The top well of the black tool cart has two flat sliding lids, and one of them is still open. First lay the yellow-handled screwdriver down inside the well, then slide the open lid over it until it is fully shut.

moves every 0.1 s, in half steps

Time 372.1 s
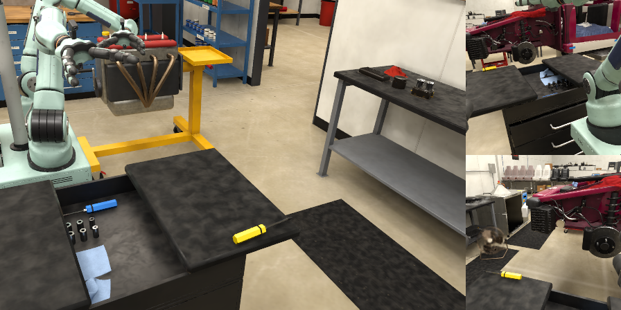C529 R421584511574507434433507426152t500408677i515590678m485590678e337586640 L390616678513507401401501487152t500592677i515409678m485409678e304575721

hold
R508506490499496504500t500504500i500497500m500497500
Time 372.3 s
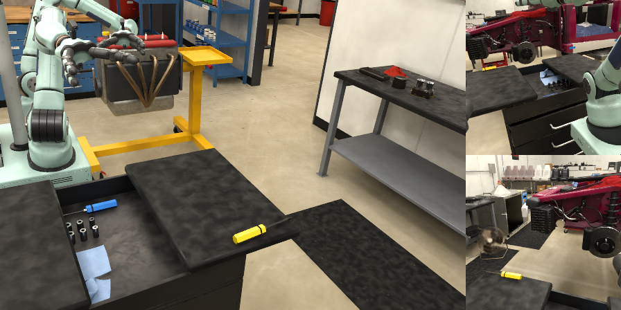C529 R421584511574507434433507426152t500408677i515590678m485590678e337586640 L390616678513507401401501487152t500592677i515409678m485409678e304575721

R520518478498490511500t500507500i500493500m500493500
R533530461497482519500t500510500i500490500m500490500
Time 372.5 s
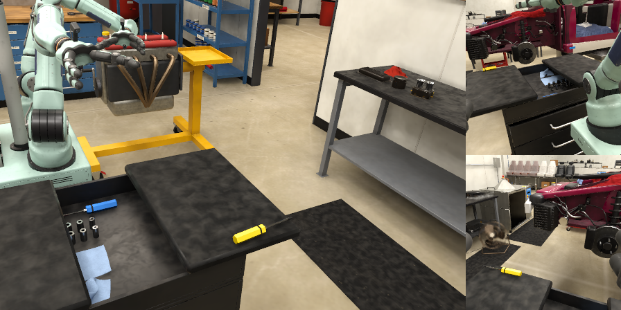C529 R424587508577511437437503423149t500414677i515585679m485585679e336583636 L390616678513507401401501487152t500592677i515409678m485409678e304575721

R544538451494476523500t500510500i500490500m500490500
R551544448495474525500t500509500i500490500m500490500
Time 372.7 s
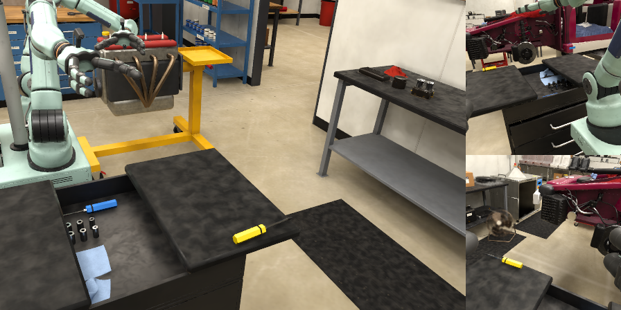C529 R428590504580515443442498418139t500419677i515580679m485580679e335576625 L390616678513507401401501487152t500592677i515409678m485409678e304575721

R558548450495474527500t500507500i500490500m500490500
R562550452493474528500t500506499i500490499m500490499e527454387
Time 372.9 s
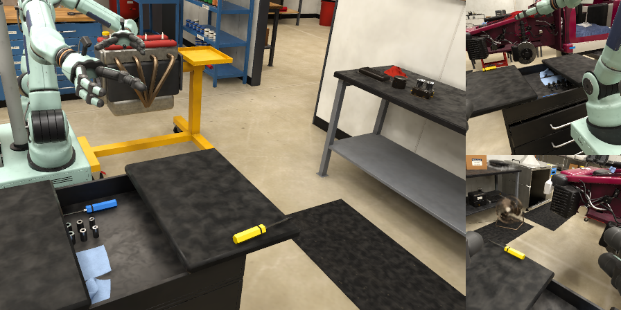C529 R436597498584525452454489412125t500425677i515572679m485572679e335570612 L390616678513507401401501487152t500592677i515409678m485409678e304575721

R566552453493474528500t500506499i500490499m500490499e538462389
R571554456495474527500t500506500i500489500m500489500e544470388
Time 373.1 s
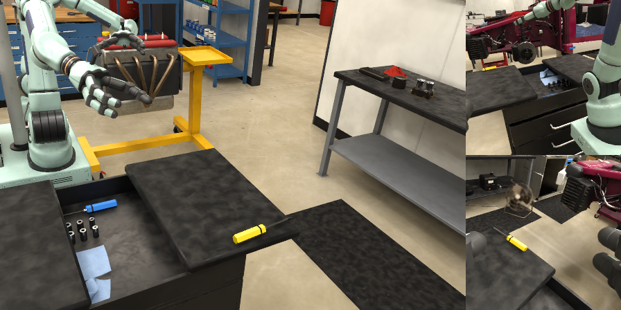C529 R443603493586533460464482408115t500429676i515566678m485566678e339565600 L390616678513507401401501487152t500592677i515409678m485409678e304575721

R575556457495472527500t500507500i500489500m500489500e550478389
R578560459493474528500t500508500i500489500m500489500e559486391
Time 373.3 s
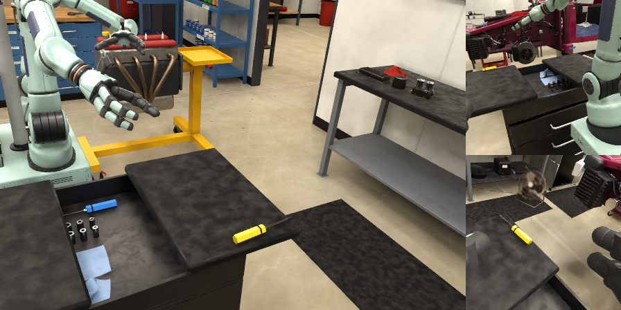C529 R451609488586541468476477406104t500433677i515559678m485559678e345563588 L390616678514507401401501487152t500592677i515409678m485409678e304575721

R582562462493474528500t500509500i500489500m500489500e563494394
R585562465495474525500t500509500i500488500m500488500e564502396
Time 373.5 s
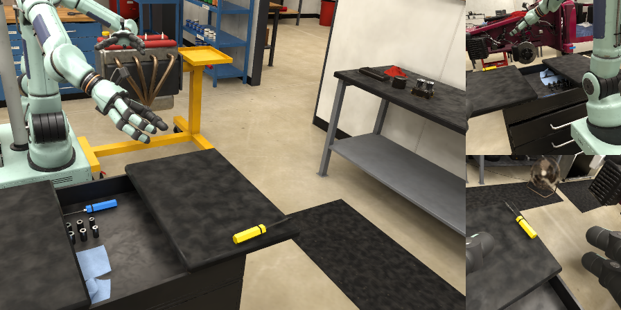C529 R458615485584547474485474405095t500437677i515554678m485554678e351562576 L390616678514507401401501486152t500592677i515409678m485409678e304575721

R585564467495474525500t500509500i500488500m500488500
R586564469495476525500t500509500i500488500m500488500
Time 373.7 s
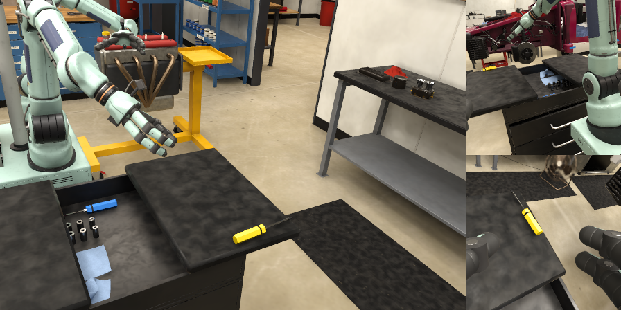C529 R469624481580557483500471404079t500443677i515545678m485545678e359563565 L390616678514507401401501486152t500592677i515409678m485409678e304575721

R589564473494476523500t500509500i500489500m500489500
R587562477494478523500t500509500i500495500m500495500
